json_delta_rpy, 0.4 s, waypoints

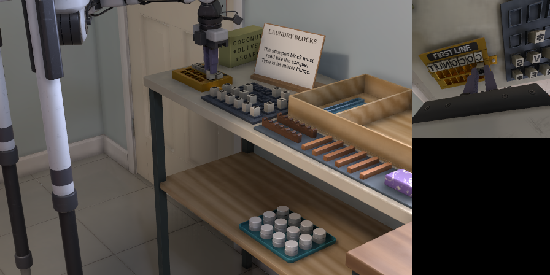R 692 0 57, 0 -1 -100, -8 -100 1, 15. Base. Camera -502 -1459 690, 57 71 -41, 77 -63 -2

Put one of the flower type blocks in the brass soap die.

{"arm": {"position": {"x": -0.4, "y": -0.4, "z": -16.6}, "rotation": {"roll": 0.0, "pitch": 0.0, "yaw": 0.5}, "grip": 0.27}, "base": {"forward": -0.1, "left": -0.1, "turn_left": 0.0}}
